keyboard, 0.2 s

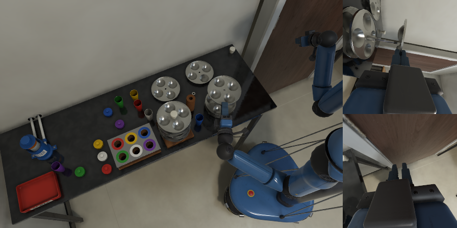R 651 1073 932, -9 76 64, 98 -5 20, 14. L 216 1059 542, 7 2 100, 0 -100 2, 5. Base. Camera 1234, -3 90 43, 100 3 0

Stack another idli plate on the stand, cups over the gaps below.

L> d1 f6 k1 x5
